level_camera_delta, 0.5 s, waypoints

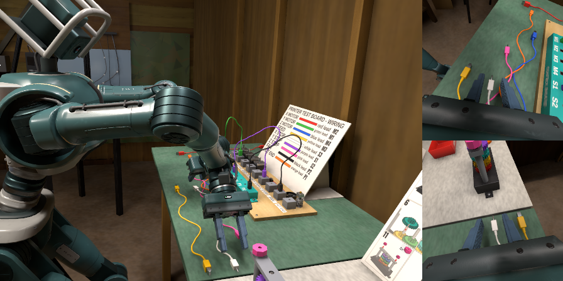R 64 415 650, 18 70 -69, -97 -1 -26, 39. L -39 415 1069, -31 71 63, 90 0 44, 34. Base. Camera 467, 1 25 97, 100 -3 0

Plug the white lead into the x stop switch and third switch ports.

R500533501500501500483 L502512499500500500488
